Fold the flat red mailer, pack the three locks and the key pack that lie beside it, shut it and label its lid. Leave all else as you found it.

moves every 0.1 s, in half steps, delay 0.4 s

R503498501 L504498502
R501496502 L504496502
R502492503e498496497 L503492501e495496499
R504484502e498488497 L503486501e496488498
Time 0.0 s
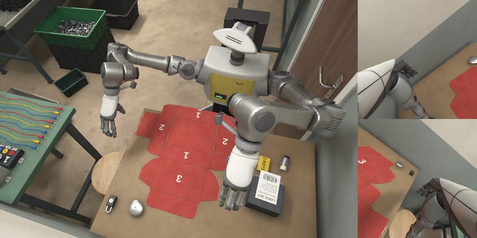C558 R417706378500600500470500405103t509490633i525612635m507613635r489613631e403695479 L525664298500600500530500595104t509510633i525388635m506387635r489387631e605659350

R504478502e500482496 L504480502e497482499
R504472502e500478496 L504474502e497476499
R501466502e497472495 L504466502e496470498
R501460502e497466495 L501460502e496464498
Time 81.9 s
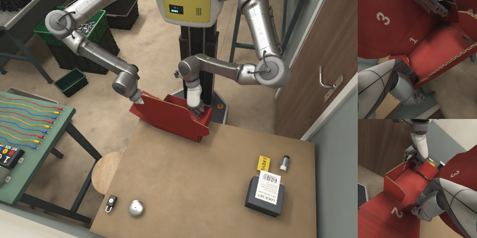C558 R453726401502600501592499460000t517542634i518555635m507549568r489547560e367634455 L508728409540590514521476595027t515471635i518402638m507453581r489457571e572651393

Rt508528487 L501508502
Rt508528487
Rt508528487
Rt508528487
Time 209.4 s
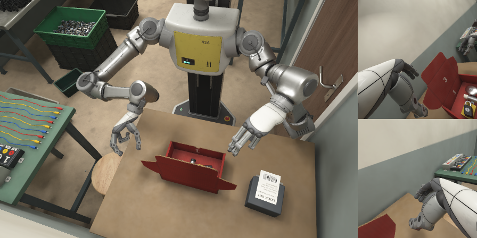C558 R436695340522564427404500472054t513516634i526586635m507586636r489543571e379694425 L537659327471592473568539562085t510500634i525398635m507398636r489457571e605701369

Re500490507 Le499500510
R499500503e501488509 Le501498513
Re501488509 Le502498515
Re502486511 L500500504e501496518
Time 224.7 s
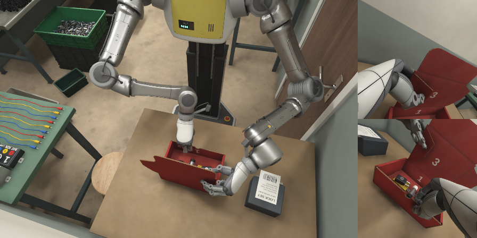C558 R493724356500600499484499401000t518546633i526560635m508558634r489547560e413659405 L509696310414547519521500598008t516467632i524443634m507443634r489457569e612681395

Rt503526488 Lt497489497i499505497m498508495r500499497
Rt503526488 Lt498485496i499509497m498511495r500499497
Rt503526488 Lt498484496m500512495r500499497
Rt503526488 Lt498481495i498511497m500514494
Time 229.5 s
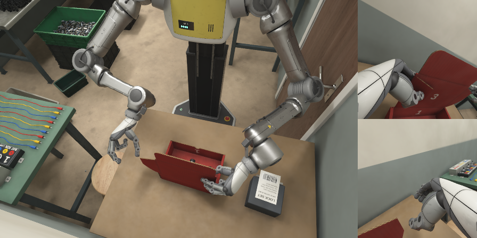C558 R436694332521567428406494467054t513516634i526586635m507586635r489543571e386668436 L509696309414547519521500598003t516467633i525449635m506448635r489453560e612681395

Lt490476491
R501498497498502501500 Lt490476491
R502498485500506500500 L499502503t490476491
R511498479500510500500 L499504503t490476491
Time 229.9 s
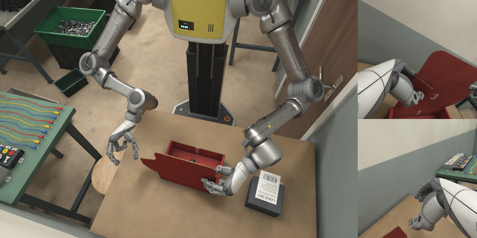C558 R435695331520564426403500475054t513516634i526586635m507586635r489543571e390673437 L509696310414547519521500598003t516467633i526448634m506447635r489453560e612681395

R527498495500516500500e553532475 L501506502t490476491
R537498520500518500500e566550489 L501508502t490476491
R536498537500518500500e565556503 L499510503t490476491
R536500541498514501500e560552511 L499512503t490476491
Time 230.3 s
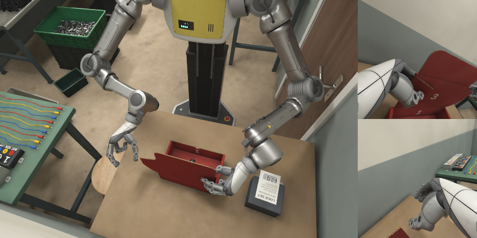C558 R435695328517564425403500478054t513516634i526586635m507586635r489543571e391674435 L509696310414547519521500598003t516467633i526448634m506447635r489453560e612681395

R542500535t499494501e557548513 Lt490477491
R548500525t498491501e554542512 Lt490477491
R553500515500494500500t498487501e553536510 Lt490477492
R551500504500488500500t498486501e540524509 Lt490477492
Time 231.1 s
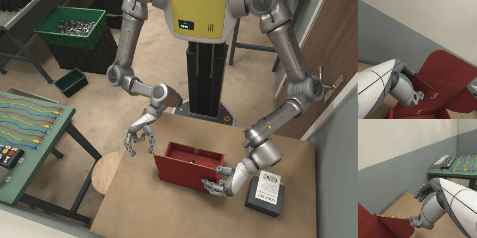C558 R451694338509564424401500488051t513519634i526586635m507586635r489543571e414692437 L509696309413547518521500598003t516467632i526448635m506448634r489453560e612681395

R512498486493464497500t500498500e450480514 Lt490476492
R512500486492464495500t500499500e448478515 Lt490476492
R511500484492464495500t500500501e453478514 Lt490477492
R510500485491464493500t500501500e455478515 Lt490476492
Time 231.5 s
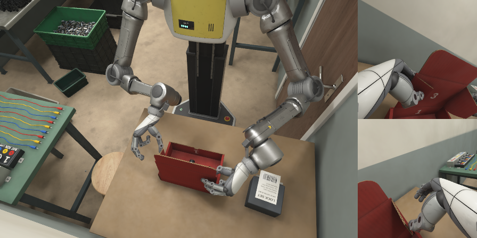C558 R458695335526564428406500467058t512511634i526586635m507586635r489543571e412692438 L509696309413547518521500598003t516467633i526448634m506448634r489453560e612681395

R510500485491464493500e460478515 Lt490476492
R510500485491464493500t500501500e464476510 Lt490476492
R510500485492466491500t500501500e466474506 Lt490476491
R510500485492466491500e469474500 Lt490476491
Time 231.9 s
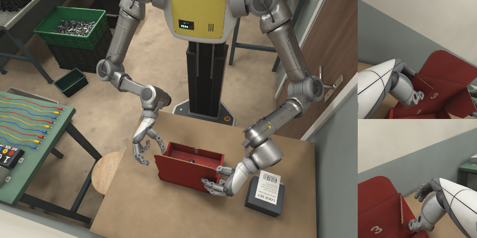C558 R462695332546559434418500443057t512512635i526586635m507586635r489543571e402688441 L509696309413547518521500598003t516467633i526448634m506448634r489453560e612681395

R510500482493466492500 Lt490476491
R511500484496468493500t500501500 Lt490476491
R508498486496474493500 Lt490476491
R506498490497480495500t500501499 Lt490476491
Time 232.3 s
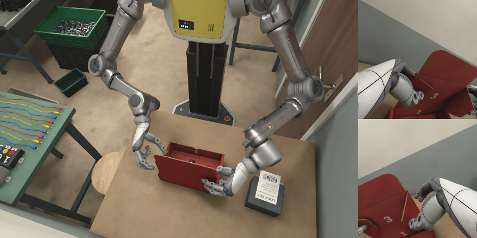C558 R465695329566553446436500423055t513514634i526586635m507586635r489543571e394682443 L509696309413547518521500598003t516467633i526448634m506448634r489453560e612681395

Rt500502499 Lt490477491
R502498499 Lt490477491
Lt490476491m499513492
Rt500503500 Lt490476491
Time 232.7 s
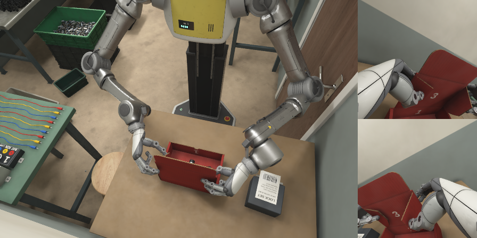C558 R468695326579547460455500411055t513514634i526586635m507586635r489543571e389676441 L509696309413547518521500598003t516467633i526448635m506448634r489453560e612681395

Ri500499500m500498500 Lt490477492
R503500498500500500500t501506501i500495501m500495500 Lt490477491m498512493
R504500495500498500500 Lt490477492
R506502494500496500500i500495500m500495500 Lt490477492m498511494
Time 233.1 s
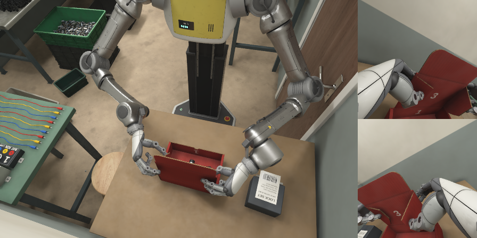C558 R468695326580547462457500410055t513514633i526586635m507586635r489543571e388675440 L509696309413547518521500598003t516467632i526448635m507448634r489453560e612681395

R507502491500496500500t501505500i500494500m500495500 Lt490477492i497508496
R508502490500496500500t501505500i500493500m500495500 Lt490477491
R510502489500496500500t500500499m500495500 Lt490477492m499514492
R510502489500496500500i500493500m500495500 Lt490477492
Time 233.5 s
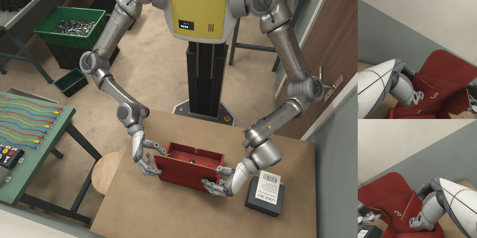C558 R469695325580547463458500409048t513517634i526582636m507581635r489543571e389675439 L509696309413547518521500598003t516467632i526448635m508447634r489453560e612681395

R508502490500496500500t500499500i500493500m500495500 Lt490477492
R508500490500496500500i500493499m500495500 Lt490477492m498512493
R507500491500496500500i500493499m500495500 Lt490477492
R508500493i500494500m500495500 Lt490477492m498511494
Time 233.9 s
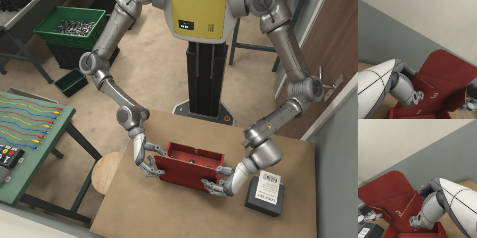C558 R471695323582547466461500408039t513519634i526575636m507575635r489543571e390673436 L509696309413547518521500598003t516467632i526448634m506447634r489453560e612681395

R506500494498498501500m500495500 Lt490477492m497509495
Ri500495500m500495500 Lt490477492m498511494
R500500500500500500500i500494500m500495500 Lt490477491m500516490
Ri500494500m500494500 Lt490477492m499514492
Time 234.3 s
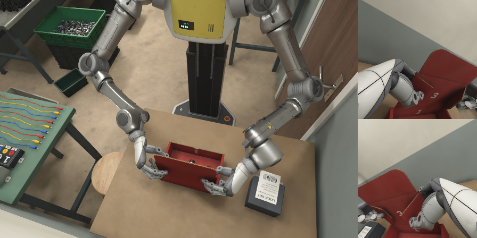C558 R473696321583547469464500407034t513517634i526566635m507569635r489543571e390672433 L509696309414547518521500598003t516467632i526448634m509448634r489453560e612681395

Ri499494500m500494500 Lt490477492
Ri499498500m500494500 Lt490477492m498512493
Rt501507499i499497499m500499499 Lt490477491
Rt502518497i498493497m499496497r500500499 Lt490477491
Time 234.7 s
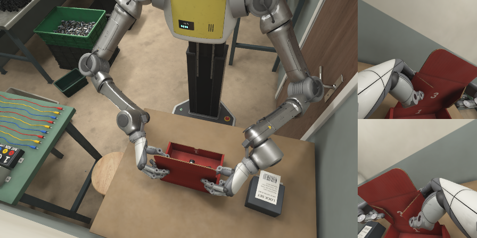C558 R473696320583547469465500406028t513517634i526560636m507563636r489543571e391672433 L509696309414547518521500598003t516466632i526448634m507447635r489453560e612681395

Rt503529494i497488495m499491494r500500497 Lt490477492m498511494
Rt503532491i496484492m499486492 Lt490477492
Rt500521494i496484492m499486492r500500497 Lt490477492
R499498503t499518494i495482493m498486493r500500497 Lt490477492
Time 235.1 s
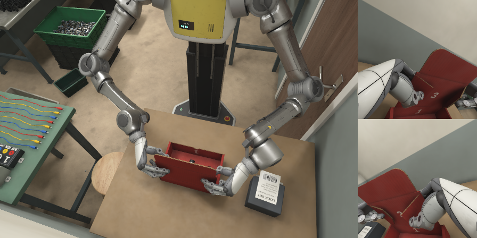C558 R473696320583547469465500406023t513518634i526557636m507559636r489543571e391672433 L509696309414547519521500598003t516466632i526448634m508447634r489453560e612681395

Rt499518494m496486494r500500497 Lt490477492
Rt499514496i497489496m497490496 Lt490477492
R500498507t500506498i498498498m501497498r500500501 Lt491476492
R499500510t500502499i499501499m501502499r500500502 Lt491476492
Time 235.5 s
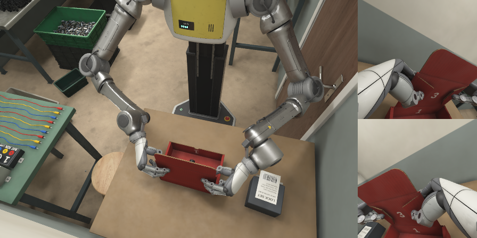C558 R473696320583547469465500406003t516534632i525553634m509554633r489543568e391672432 L509697309414547519521500598003t516467633i526448634m508447634r489453560e612681395

R499500510t500501499i500503500m501503499 Lt491476492
R497500511i501504500m501502499 Lt491476491m497510494
R496500512t500500499i500503499m501502499 Lt491476491
R494500513t500499499i500503498m501502499 Lt491476491m497511494
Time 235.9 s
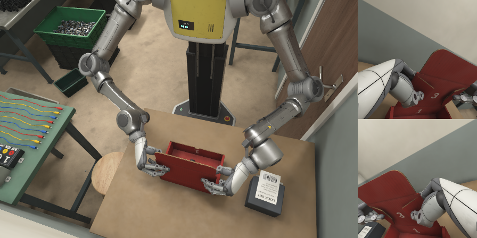C558 R473696321583547469465500406004t516532633i525551635m508553634r489543566e391672433 L509697310414547519521500598003t516467633i526448634m509447634r489453560e612681395

R494500513t499494500i500509498m501508499r500500501 Lt490477492m498512493
R494500510t498489501i499516497m499514500r500500503 Lt490477492m498513493
R493500509t497484502i499519497m497518500r500500503 Lt490477492m499514492
R493500509t497481501i499521499m497520501r500500503 Lt490477492m499515491
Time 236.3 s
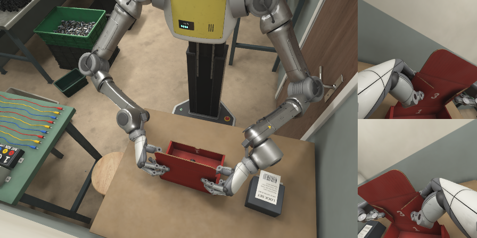C558 R473696322583547469465500406012t515530632i526558637m510559634r489543567e390672434 L509697310414547519521500598003t516467633i526448634m507447635r489453560e612681395

R488500512t497481499i500514501m498514501 Lt490477491m499514491
R482498513t497482498i500510502m499510501 Lt490477492
R476498514t498486498i500507502m500507501 Lt490477492m498512493
R474500515t500499500e480486514 Lt490477492m498513493
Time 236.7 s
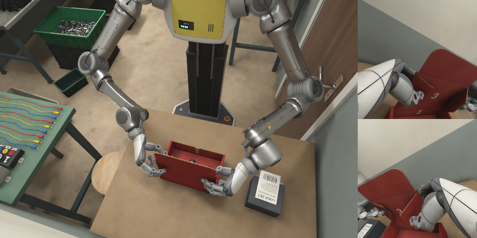C558 R471696324583547469465500406043t513516634i526576633m508576634r489543570e389672436 L509697309414547519521500598003t516467633i526448634m506447635r489453560e612681395

R474500518t501506501 Lt490477491m498513492
R471500517t501508502 Lt490477492
R463500520 Lt490477492m497511494
R453498523t500503501 Lt490477492
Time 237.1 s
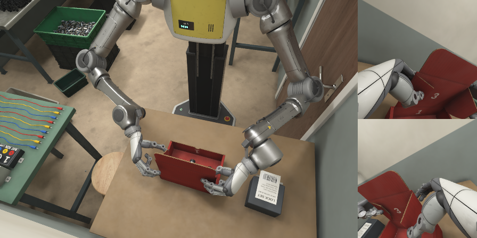C558 R467696327583547469465500406078t510496632i526590635m507590635r489543571e386671439 L509697309414547519521500598003t516467633i526448634m507447635r489453560e612681395

R447500525t500503500 Lt491477492m497512493
R444500527t501503500 Lt490477491m499514491
R449498524t501503500 Lt490477492
R459498517498500501500t500503500 Lt491477492m497511494
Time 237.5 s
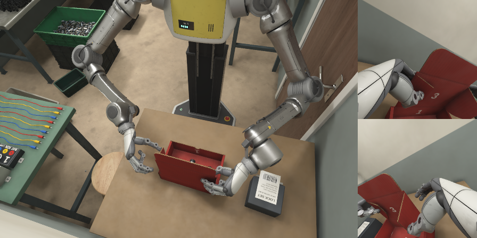C558 R460696331583547469465500406071t511503634i525591635m507591635r489543571e381669444 L509697309414547519521500598003t516466633i526448634m507447635r489453560e612681395

R479486508493500509500t500503500 Lt491477492m499514492
R498474501490500518500t501503500 Lt491477491m499515490
R506462499485502525500 Lt491477491m500517489
R509454499481502530500e496486489 Lt491477492m499515491
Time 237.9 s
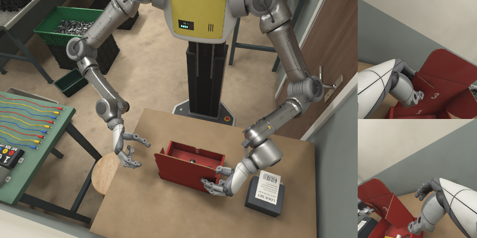C558 R448696336583547469465500406068t511507634i525591635m507591635r489543571e375665452 L509697309414547519521500598003t516466633i526448634m506447635r489453560e612681395

R512452500481500530500t500501500 Lt491477492m498513493
R511452498481500530500 Lt491477492
R511454498479502531500 Lt491477492m498513492
R512454500479502531500 Lt491477492
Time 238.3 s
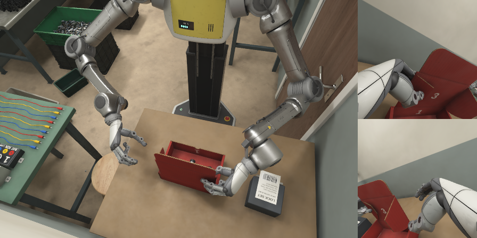C558 R447690336575555463465486407065t512510634i525591635m507591635r489543571e373663453 L509697309414547519521500598003t516466632i526448634m507447634r489453560e612681395

R513456502481500530500 Lt491477492i496509496
R513456502481500530500 Lt491477492m498514491
R514458501479502531500 Lt491477492
R514458501479502531500e503484477 Lt491477492i497510496m498514492
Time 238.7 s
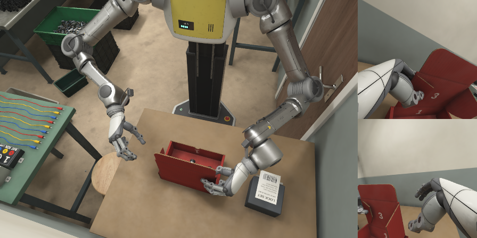C558 R449680335560565453470464412064t512510634i525591635m507591635r489543571e372660451 L509697309414547519521500598003t516466632i526448634m507447635r489453560e612681395

R514458501479500531500e500480477 Lt491477492m498512493
R514460503481500530500e503482477 Lt491477492
R514462503481502530500e504486476 Lt491477492m498514492
R517462501479502531500e506486475 Lt491477492m501518489
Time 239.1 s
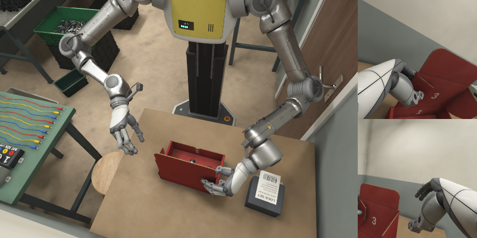C558 R451671335543569442480444419064t512510634i525591635m507591635r489543571e372657447 L509697309414547519521500598003t516466633i525448634m508447635r489453560e612681395

R523462496481502530500 Lt491477492m501517489
R531464486482506529500 Lt491477492m498513492
R549474466488514523500 Lt491477492
R567482444497522514500e580514396 Lt491477492
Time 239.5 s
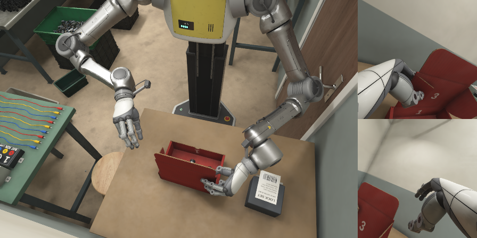C558 R453662334526568431495430429064t512510634i525591635m507591635r489543571e372653442 L509697309414547519521500598003t516467633i526448635m506447635r489453560e612681395

R577490430501526506500e600512387 Lt491477492m497512493
R581494428503528501500e615510392 Lt491477492m497511494
R579494429504530500500e624508403 Lt491477492
R577494430506528499500e629502416 Lt491477492
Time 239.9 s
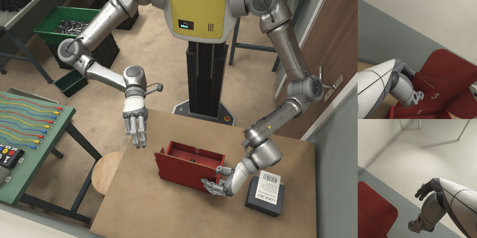C558 R461656328508563423504422437064t512510634i525591635m507591635r489543571e379652431 L509697309414547518521500598003t516467633i526448635m508447635r489453560e612681395

R575496434504526500500e627496428 Lt491477492
R568498446502524499500e618492444 Lt491477492
R555510474502516499500 Lt491477492
R541520503502508499500 Lt491477492
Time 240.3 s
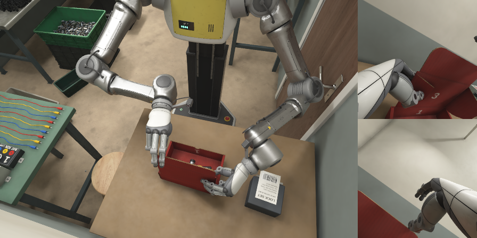C558 R477654312491565425492424435064t512510634i525591635m507591635r489543571e402654409 L509697309414547519521500598003t516467633i526448635m509447635r489453560e612681395

R526522529 Lt491477492
R517518544 Lt491477492m497511493
R514522547e503522510 Lt491477492i497509496
R513530546t499494500e503522510 Lt491476492m498513492
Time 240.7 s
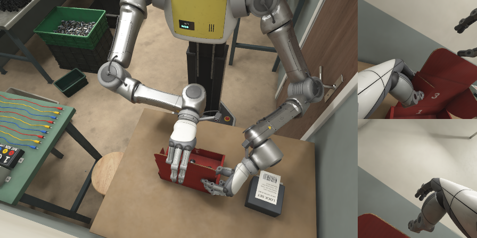C558 R491656304480567428482426436064t512510634i525591635m507591635r489543571e426653397 L509697309414547519521500598003t516467633i526448635m509447635r489453560e612681395

R512540539t499491500e503526512 Lt491476491m500516489
R511548533t498488500e505530516 Lt491475491i497507497m501517489
R508552528t498487500e505530516 Lt491476491m500516489
R504552523502502499500t498490499 Lt491476491m499514491
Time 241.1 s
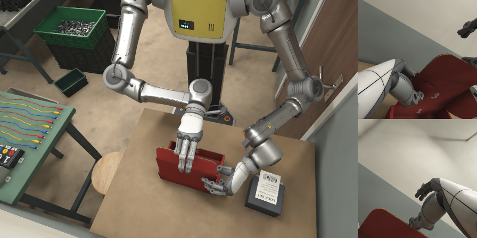C558 R495659313480567428482425436056t513519634i525591635m507591635r489543571e429658398 L509697310414547519521500598003t516468633i526449634m504447635r489453560e612681396

R500548516503502498500 Lt491476491i497508496m499513492
R499546510503500498500t499491499 Lt491476491
R498532504 Lt491476491m499514491
R497514499502500499500t498489500 Lt491475491
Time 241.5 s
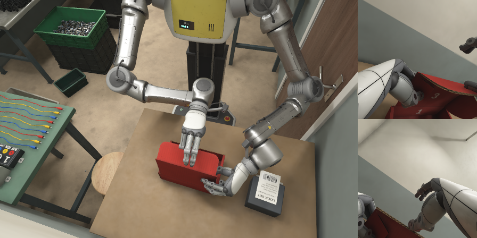C558 R498668320480567429482426435063t512512634i525591635m507591635r489543571e430663401 L509697309414547519521500598003t516467633i526449635m506448634r489453560e612681395

R497506499t498489500 Lt491476491
Lt491476491m499513492
Lt491476491
Rt499493500 Lt491476492
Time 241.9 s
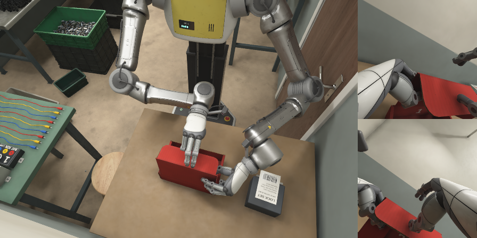C558 R498675322480569430481428434063t512512633i525591635m507591635r489543571e431668404 L509697310414547519521500598003t516468633i525449634m506448634r489453560e612681395

Rt499494500 Lt491476491m499514491e488510503
Rt499495500 Lt491476491e467534515
L497504502500500500500t491476491e445552526
Rt499496500 Lt491476491m498513492e433556528
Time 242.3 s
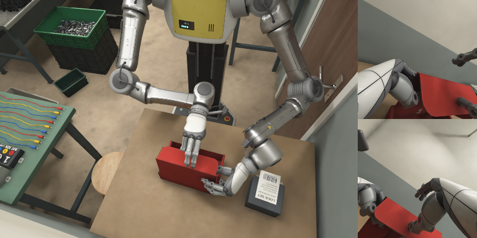C558 R498675322480569431481428433067t512508634i525591635m507591635r489543571e431668404 L509697310414547519521500598003t516467633i525449634m506448634r489453560e612681395

Rt500497500 Lt491476492m498512493e428552527
Lt491476492e423548523
Rt500498500 Lt491476491e423540520
Lt491476491e449524512
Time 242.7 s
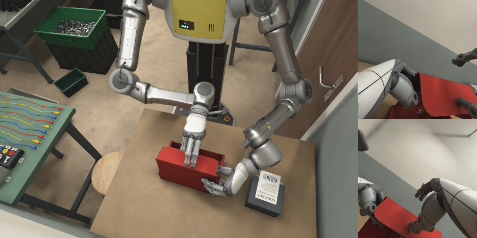C558 R498675322480569431481428433067t512508634i525591635m507591635r489543571e431668404 L509697310414547519521500598003t516467633i526449634m507448634r489453560e606687399

Rt500498500 Lt491476491
Rt500498500 Lt491476492
Rt500499499 Lt491476492
Lt491476492
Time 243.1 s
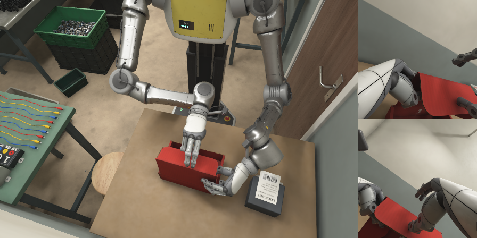C558 R498675322480570431481428433066t512508634i525591635m507591635r489543571e431668404 L509697309414547519521500598003t516467633i526449634m508448634r489453560e591697404

R497500502502500499500 L498502504t491476492
R500500507511502496500t500499500 L501500509494500501500t491477492
R502500511519506493500e513498495 L501500513486500504500t491477491
R504504514522504494500e511498496 L503500517483500506500t491477491
